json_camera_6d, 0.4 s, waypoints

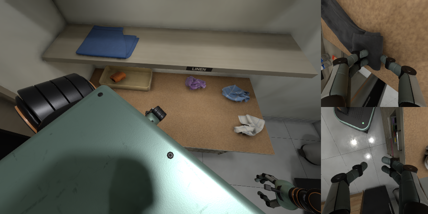R 448 359 540, -5 39 92, 27 -88 39, 32, tips 0 -25 145, 12 24 147, -12 24 146. L -120 158 828, -46 51 73, 86 5 51, 27, tips 0 22 145, 12 -22 147, -12 -21 147. Base. Head 40 62. Camera 1633, 0 -47 -88
{"right": {"position": [0.448, 0.359, 0.540], "rotation": [-0.961, -0.271, 0.058, 0.272, -0.881, 0.387], "gripper": 0.032, "thumb": [0.000, -0.025, 0.145], "index": [0.012, 0.024, 0.147], "middle": [-0.012, 0.024, 0.146]}, "left": {"position": [-0.120, 0.158, 0.828], "rotation": [-0.221, -0.860, 0.460, 0.861, 0.050, 0.506], "gripper": 0.027, "thumb": [0.000, 0.022, 0.145], "index": [0.012, -0.022, 0.147], "middle": [-0.012, -0.021, 0.147]}, "base": [0.000, 0.000, 0.000], "head": [0.697, 1.080]}

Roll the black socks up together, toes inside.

{"right": {"position": [0.447, 0.359, 0.540], "rotation": [-0.961, -0.271, 0.058, 0.272, -0.881, 0.387], "gripper": 0.032, "thumb": [0.000, -0.026, 0.145], "index": [0.012, 0.024, 0.147], "middle": [-0.012, 0.025, 0.147]}, "left": {"position": [-0.122, 0.160, 0.830], "rotation": [-0.221, -0.861, 0.458, 0.863, 0.046, 0.503], "gripper": 0.012, "thumb": [0.000, 0.014, 0.145], "index": [0.012, -0.014, 0.147], "middle": [-0.012, -0.014, 0.147]}, "base": [0.000, 0.000, -0.001], "head": [0.696, 1.080]}
